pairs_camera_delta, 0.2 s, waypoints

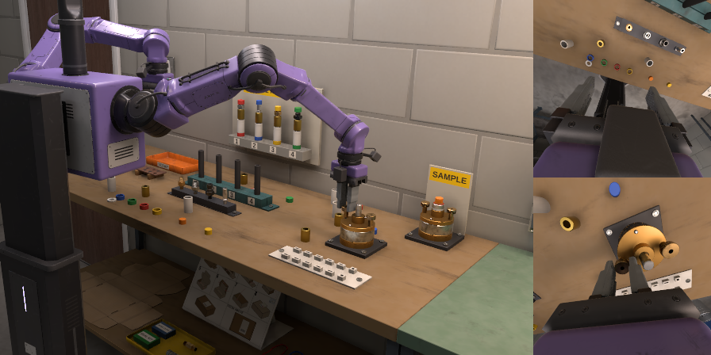R 222 77 1566, -2 96 29, 63 24 -74, 26. L -340 -207 1775, -2 95 30, 85 18 -50, 94. Base. Camera 646, 2 -95 -30

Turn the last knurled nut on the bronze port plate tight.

R: position x=+0 y=-1 z=+1 rotation rx=-0.9 ry=+45.5 rz=+14.1 grip=-26 | L: position x=+0 y=+0 z=+1 | base forward=+0 left=+0 turn_left=+0.0
